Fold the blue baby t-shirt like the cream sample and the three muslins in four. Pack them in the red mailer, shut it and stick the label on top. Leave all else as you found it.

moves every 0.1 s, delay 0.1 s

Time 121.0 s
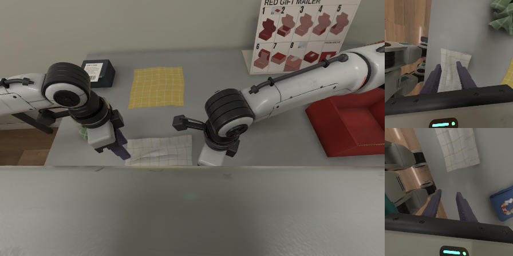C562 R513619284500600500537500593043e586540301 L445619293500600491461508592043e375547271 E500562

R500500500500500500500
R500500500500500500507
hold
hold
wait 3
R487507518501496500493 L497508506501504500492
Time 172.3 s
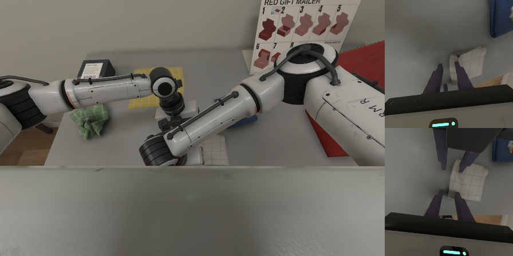C562 R499637289523595522597475505035e549550303 L498637308525595481597475505035e411562295 E500562

R493489499499500506500 L493489502501500507500
R494486499499500506505 L494486501501500506505
R496485500499500506500 L493485501500500506500
R498486501498498505504 L491485502500498506504
R499488501498492503500 L489487503500492505500
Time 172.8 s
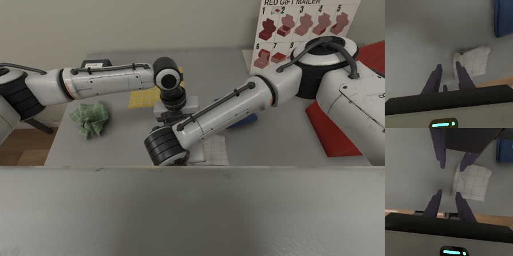C562 R495631289512597520599487506040e555547304 L494631309514597481599487505040e413557298 E500562

R499489502497487500505 L486489503501486504504
R499489504497484499500 L483490504501484504500
R500490507497484499504e508487502 L481490505501483504505
R500490509497484500500e510485502 L478490505501483504500
R499490510497484500504 L475490506501484505504
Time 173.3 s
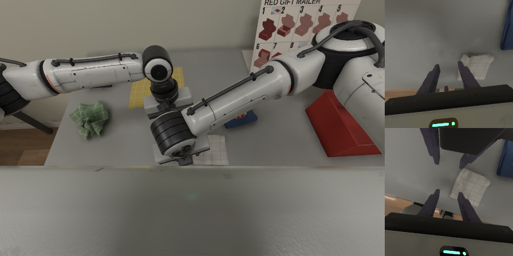C562 R495624291505598517594490532053e561540305 L484624311510599486595495532053e406552296 E500562

R499491511497484499500 L472491507500484505500
R499491514497484499504 L471491508500484504504
R499491515497484500500 L468492508501484504500e479489490
R500492516497484500505 L466492509501484504505
R499492517497484499500 L464492509501484504500
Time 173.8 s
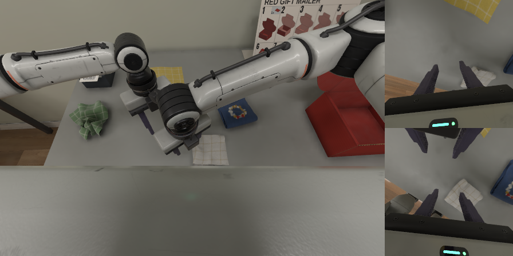C562 R495619297502599513582492557061e565536305 L470619314506599490582501557061e397548292 E500562

R499492519497484499504 L461492510501484505504
R499493520497484500500 L459493511501484505500
R499494518498486500500 L464494510501486504500
R499497510499492500500 L479496505500492502500
hold
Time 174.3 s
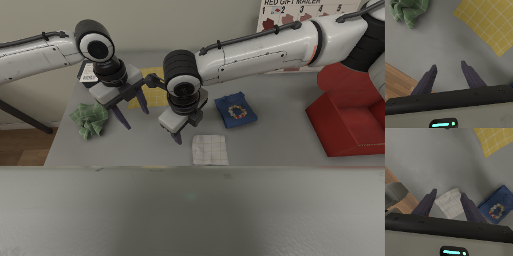C562 R494615307499600507562495579070e568533305 L450615320501600493562505578070e386544284 E500562

hold
hold
R500500500
R499501507501498499491 L498502505501498500491
R494505526502494499500 L491506519502493500500
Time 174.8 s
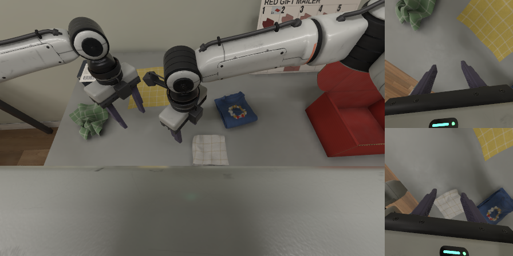C562 R494615308499600507560495580070e568533305 L448615320500600493560506580070e385543284 E500562

R490510543503489498483e486503501 L486510531503489500483
R489512548503487498500e482502501 L485512534504488500500
R489512546503487498474 L485512532504487500491
R490511543504487498500 L486512530504487500500
R491512540504487499492 L488512528505487500491
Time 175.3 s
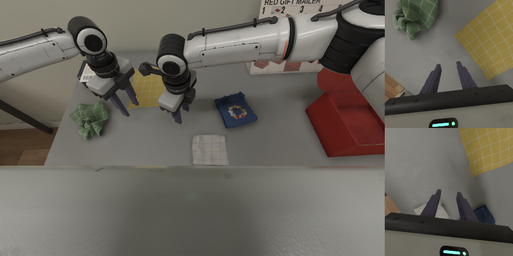C562 R489620328501599511544490589044e560535306 L442620335501600498544501590045e386545285 E500562

R491512537504487499500 L489512526505487500500e503502502
R492512534505487498491 L490512524505487500491e504502503
R492512531505486499500 L491512522505487500500
R494512527504486499492 L492513518504487500492
R495512523504487498500 L493512516504487500500
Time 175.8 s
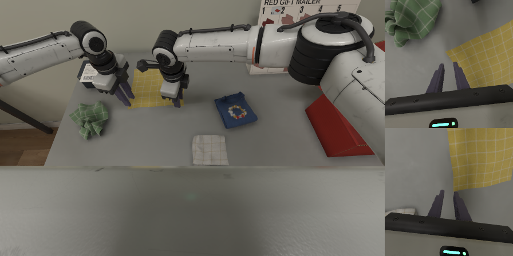C562 R485626347501598518520483596027e551540305 L436627348501600506520494598027e389548286 E500562

R496512520504487498491 L495512514504487500491
R497513516504487499500 L497513511504487499500
R498513514504489499500 L498513508504488500500
R499514510502494499500 L499513506
R499514508501498500500 L500514505501498500500
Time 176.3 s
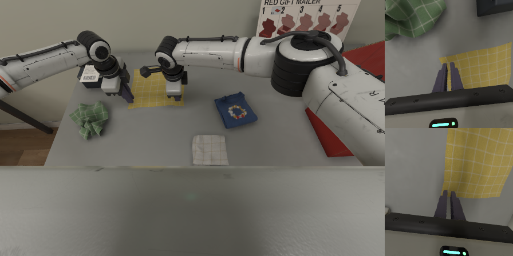C562 R483634358499597524495476597010e544547303 L433634356499599513495487599009e391552287 E500562

R499513506 L499513503
R499510504 L499511502
R500507501 L500508501
R500505501 L500505500
R500503501 L501502500
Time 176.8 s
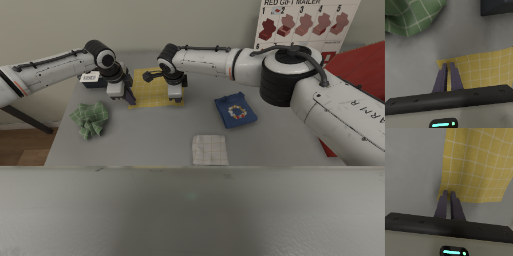C562 R483639360498597524494476597010e541550301 L433640357499599514494486599009e393554287 E500562

R500502499 L500501499
R500501496 L500501497
R500501493 L500501494
R500501491e505495503 L500500491
R500501489 L499500489
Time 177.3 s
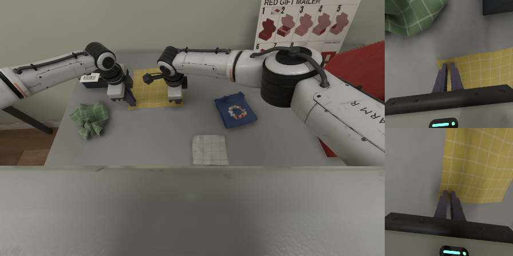C562 R483640359498597524494476597010e542550302 L433641356499599514494486599009e392555287 E500562

R500501486 L499501487
R501501483 L500501484e491497493
R501501480 L501501480e489496491
R500501477 L501501477e488498489
R501501474 L500501474e486497487
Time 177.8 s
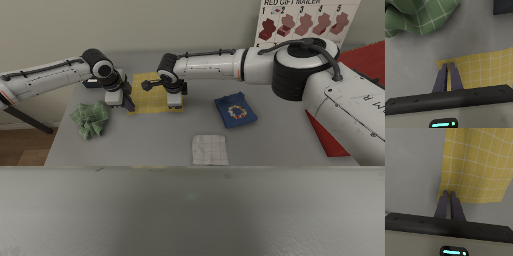C562 R483640351498597525494475597010e547548303 L433641348499599514494486599009e387554283 E500562

R501501471 L500501471
R501501469 L500501469
R501501468 L500501468
R501501468 L500501468
R500501468e501496501 L501501468
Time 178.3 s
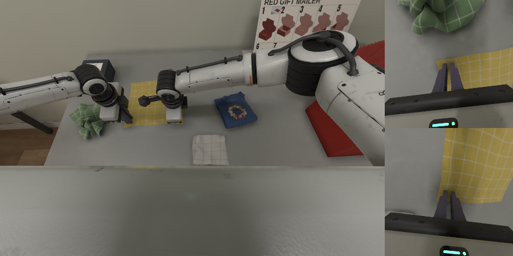C562 R483640335498597525494475597010e552546304 L433640332499599514494486599009e380552275 E500562

R501501468 L501501468
R501501468 L500501468
R501501470 L500500470
R500501472 L500500472
R500501475 L500501476
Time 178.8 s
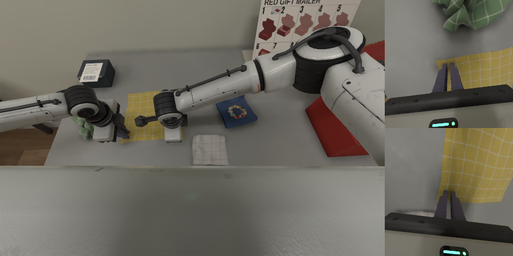C562 R483640318498597525494475597010e554545305 L433640315499599514495486599009e374551267 E500562

R500501478 L500501478
R500501481 L500501481
R500501484 L500501485
R500501488 L500501488
R500501491 L500500490
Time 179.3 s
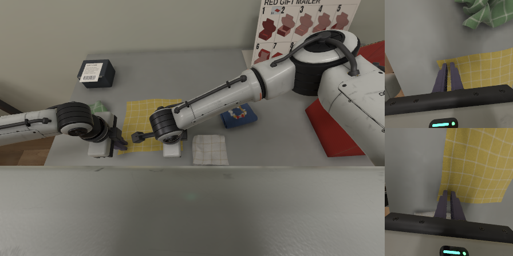C562 R483640307498597525495475597010e553546304 L433640304499599514494486599009e371551261 E500562

R499501493 L500500492
R499501494 L500501495
hold
R500501499
hold
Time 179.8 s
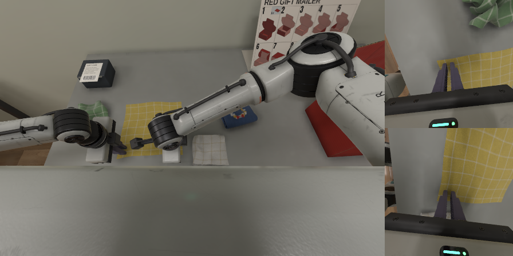C562 R483640303498597524495476597010e552546304 L434640300499599514494486599009e370551259 E500562

hold
R500496501500500500505e499494501 L500495501500500500503
R500491502500500500504 L500491501500500500505
R499490503 L500490503
R500493505499500500517 L500493504500500500518
R500497508497500500500 L499496507498500500500
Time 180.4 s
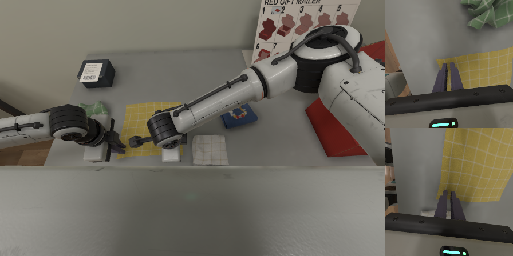C562 R483637304498597524495476597014e552544305 L434638300499599514494486599014e370550259 E500562

R500499512495500500527 L499499512497500500513
R500500518494500500500 L498500519497500500500
R501500524494500499514 L498500524496500500513
R502501527493500499500 L498500528496500499500e509499517
R501501528493500500513 L497500529497500499513e510498518
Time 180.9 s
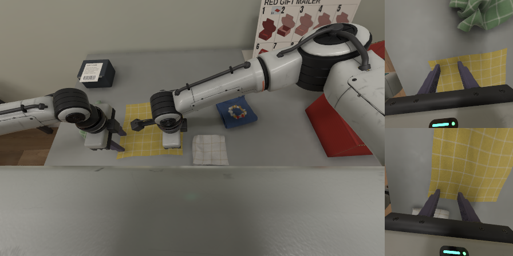C562 R484636312499599516494484599053e555543305 L433637308499600508494491599053e372550264 E500562

R501501527494500500500 L497500527497500500500
R501500524494500500514 L498501524496500500514
R501501518494500500500 L498501519496500500500
R500502512495500500500 L499501512497500500500
R500504506497500500500 L500503506
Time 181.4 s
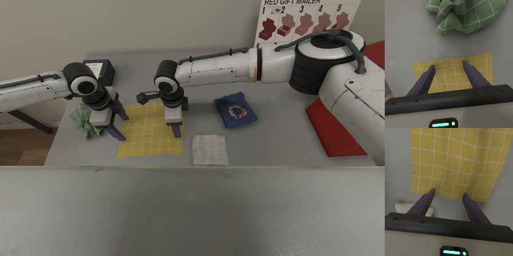C562 R484637325500600501494499600080e553546304 L431637322500600500494500600080e378550274 E500562

R500505502 L499505502
R500507500 L499507500
R500508500 L500508500
R500506500 L501507500
R500504500 L500505500
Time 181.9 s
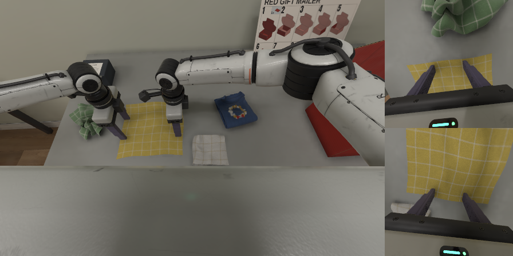C562 R484640326499600499494500600080e552548304 L431640323500600500494500600080e379551274 E500562

R500503500 L500503500
R500503500 L500502500
hold
hold
R500502500500500500490 L500502500500500500490
R500502500500500500490 L500502500500500500490
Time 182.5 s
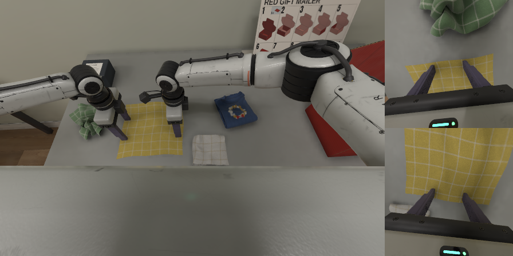C562 R484641327500600500494500600080e552549304 L431641324500600500494500600080e379552275 E500562

R500502500500500500490 L500502500499500500490
L500502500499500500492
hold
hold
R500502500500500500497
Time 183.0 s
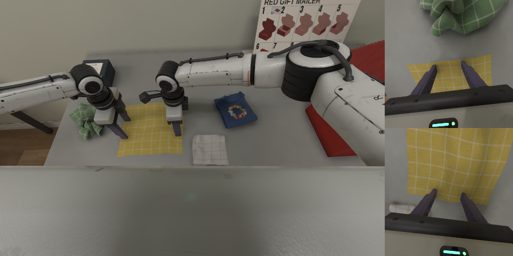C562 R484641327500600500494500600070e552549304 L432641324500600500494500600070e379552275 E500562

hold
hold
hold
hold
L500502499500500500505
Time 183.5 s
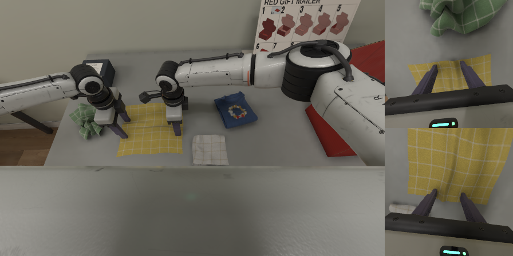C562 R484641327500600500494500600068e552549304 L432641324500600500494500600066e379552275 E500562

R500502500500500500490 L500502499500500500490
hold
R501502500500500500497
hold
hold
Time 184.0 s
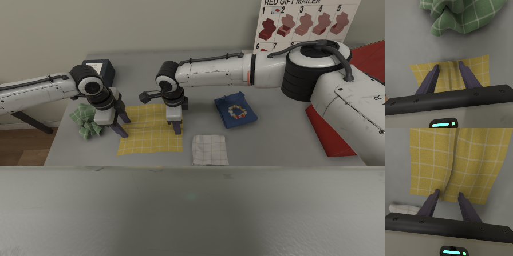C562 R484641327499600500494500600055e552549304 L432641324500600500494500600057e379552275 E500562

hold
R500502500500500499490 L499502499499500500490
hold
L499502500500500500497
hold
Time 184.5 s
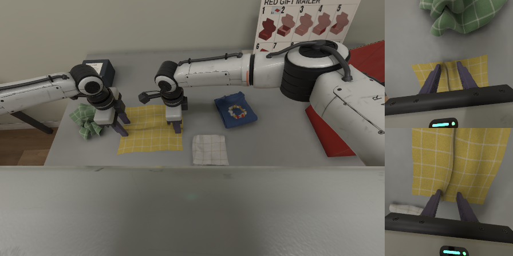C562 R484641326500600500494500600045e551549304 L432641324500600500494500600044e379552275 E500562

hold
hold
R501502500500500500490 L500502499499500500490
hold
hold
hold
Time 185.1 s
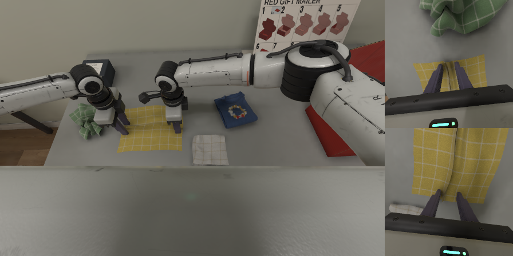C562 R484641326500600500494500600045e551549304 L432641324500600500494500600034e379552275 E500562

hold
R501502500500500500497
hold
hold
R501502500500500500490 L500502499500500500490
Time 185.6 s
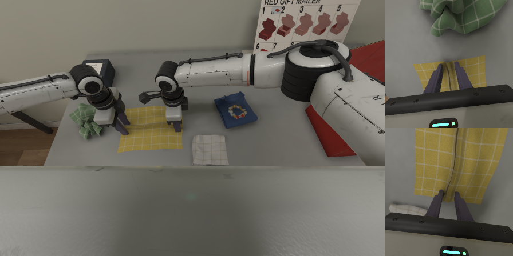C562 R484641326500600500494500600033e552549304 L432641324500600500494500600034e379552275 E500562

hold
hold
hold
hold
L499502500500500500497
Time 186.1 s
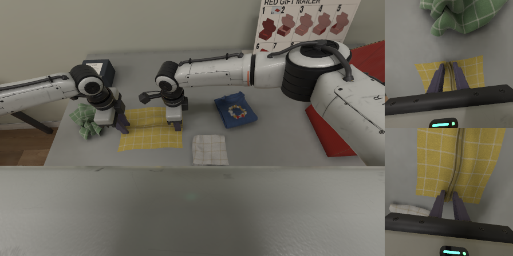C562 R484641326500600500494500600023e552549304 L432641324500600500494500600024e379552275 E500562

hold
hold
R500502501500500500490 L499502500499500500490
hold
hold
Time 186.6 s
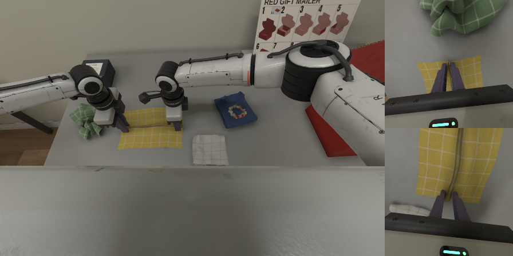C562 R484641327500600500494500600023e552549304 L431641324500600500494500600011e379552275 E500562

hold
R501502500500500500497
hold
hold
R501502500499500500495 L500502499500500500494
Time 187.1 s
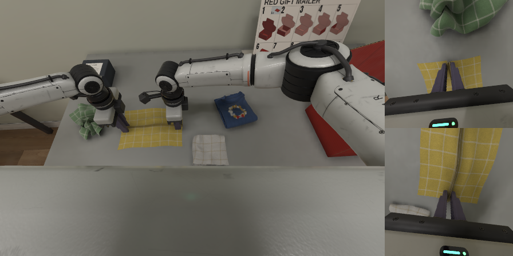C562 R484641327500600500494500600010e552549304 L431641324500600500494500600011e379552275 E500562

R501502500499500500495 L500502499500500500494
L500502500500500500494
hold
hold
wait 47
R501498500e499495501 L500497499
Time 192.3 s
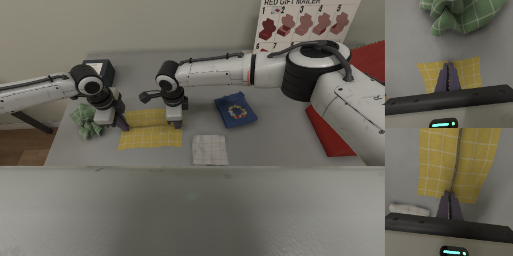C562 R484641327499600500494500600004e552549304 L432641324500600500494500600003e379552275 E500562

R501493500500501499500 L500492500
R501489501 L499489501
R501488501500500500500 L500487501
R501487501 L501486501
R500485501 L500486501
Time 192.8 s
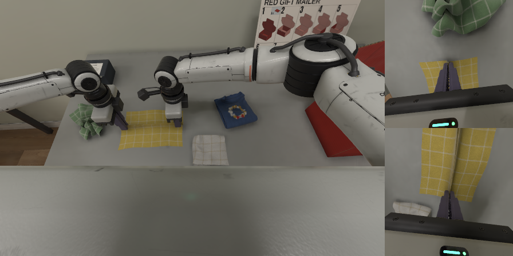C562 R484637327500600500494500600003e552546304 L432637324500600500494500600003e379550274 E500562

R500483502501500500500 L500484502501500500500
R501481503502500500500 L501481504
R502479505502500500500 L502479505501500501500
R502478506 L502477506502500501500
R502478506501500500500 L502477506
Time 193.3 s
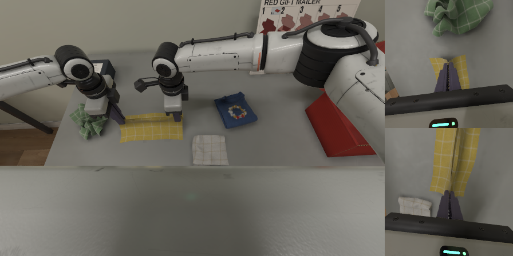C562 R485627328500600502494498600003e555541305 L432627325500600501494499600003e378547274 E500562

R502479507502500500500e505485501 L502479507501500500500
R503482508e503487501 L504483508502500500500
R503486508502500500500e501489501 L503487508502500500500
R503490508502500500500e504492500 L503490508502500500500
R503493509503500500500e504497500 L504493509503500500500
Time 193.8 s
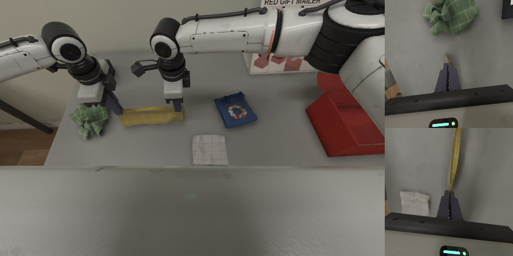C562 R486617332500600505494495600003e557534306 L434617329499600505494495600003e378544276 E500562

R503495510503500500500e503497500 L504496510503500500500
R503496510503500500500 L504496510503500500500
R503497509503500500500 L503496509503500500500
R502499506503500500500 L503498506503500500500
R501499504 L501499504
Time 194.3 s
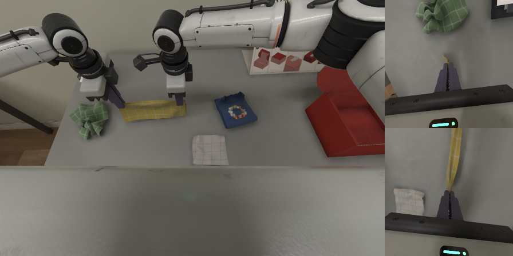C562 R488614337499599510494490599003e558532306 L436614334499599510494490599003e380543278 E500562

hold
hold
hold
hold
hold
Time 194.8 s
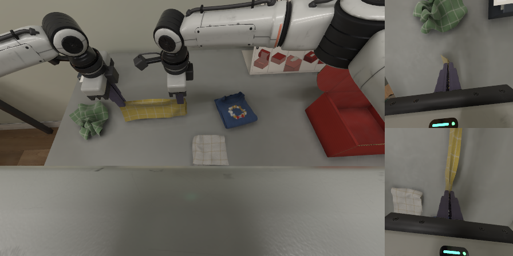C562 R488614338499599512494488599003e558532306 L436614335500599512494488599003e380543278 E500562

hold
hold
hold
hold
hold
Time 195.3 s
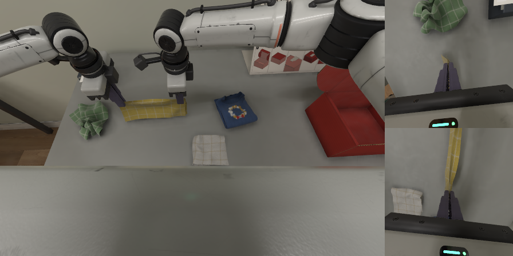C562 R488614338499599512494488599003e558532306 L436614335499599512494488599003e380543278 E500562

hold
hold
hold
R500503498502500500500 L500503499503500501500
R500506497504500500500 L500506497504500501500
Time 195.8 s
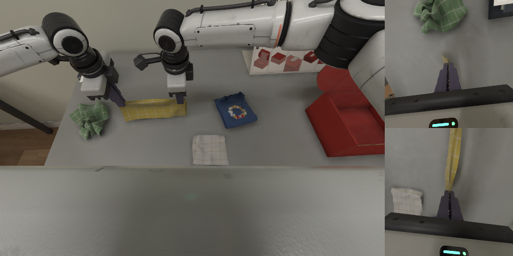C562 R488614338499599512494488599003e558532306 L436614335499599512494488599003e380543278 E500562

R501507496505500500500 L501507495504500500500
R501506495505500501500 L501506495505501500500
R500506494504500501500 L500506494504500500500
R500506493 L501505493503500500500
R501506492502500500500 L501506492502500500500
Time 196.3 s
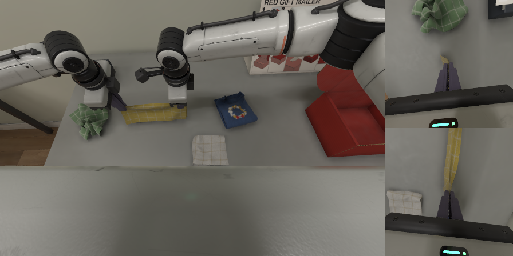C562 R488617335498598520495480598003e560532306 L436617332499598520495480598003e377545274 E500562

R501506490502500500500 L500506490502500500500
R501506489502500500500 L500506489502500500500
R500506489502500500500 L501507489502500500500
R500507489502500500500 L501508489502500500500
R501508489502500500500 L501508489502500500500
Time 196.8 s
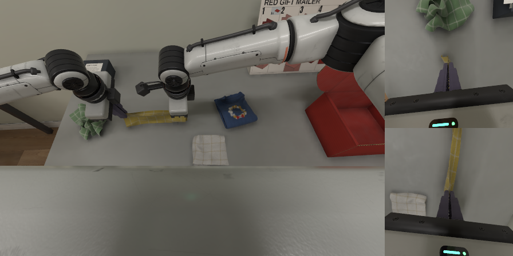C562 R489621330498597524495476597003e561533306 L436621327499597524495476597003e375546271 E500562

R501509488502500500500 L501508488502500500500
R501509488503500500500 L500509487502500500500e497500494
R500510487 L500510488502500500500
R500510487502500500500 L501509488503500500500
R501510488502500500500e497502500 L501510487
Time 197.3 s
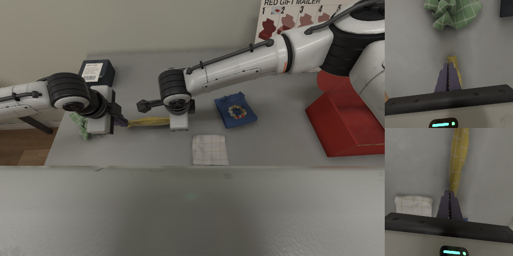C562 R489626323498596528495472596003e561536306 L437626320498596528495472596003e373547267 E500562

R501510488502500500500 L500510487501500500500
R501510488 L500511488501500500500
R501511487501500500500 L501511488502500500500
R501510488 L501510488
R500509488501500500500 L501509488501500500500
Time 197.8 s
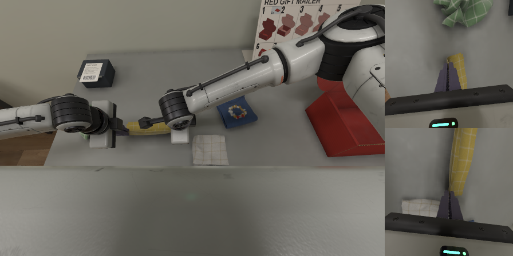C562 R489632316498595532495468595003e559539306 L437632313498595532495468595003e371550263 E500562

R500508489501500500500 L500507489
R501507489501500500500 L501507489501500500500
R501506489501500500500 L501506490
R501506490 L500506490
R501505491 L500505490
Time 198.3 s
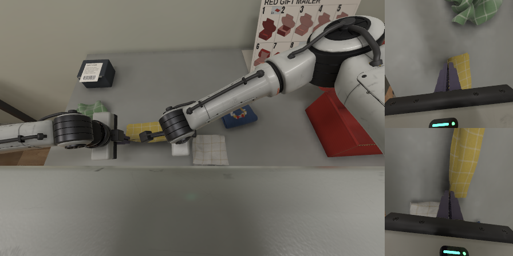C562 R490635310498594533495467594003e558541305 L437635308498594533495467594003e371551261 E500562

R500505491501500500500 L501505490501500500500
R500504491 L501504491
R500503491 L500503492
R501502495 L500502495
hold
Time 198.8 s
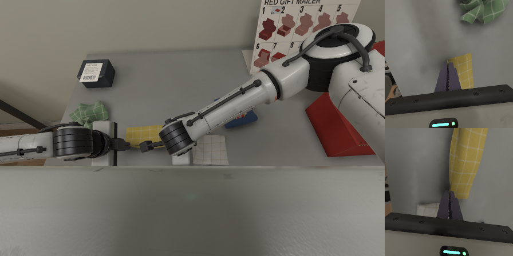C562 R490637305498594534495466594003e557544305 L438637303498594534495466594003e370552259 E500562

hold
R500500500
R500500500500500500506 L500500500501500500506
R500499499 L500500499
R500499498500500500513 L500499498500500501513
R500499498 L500499498
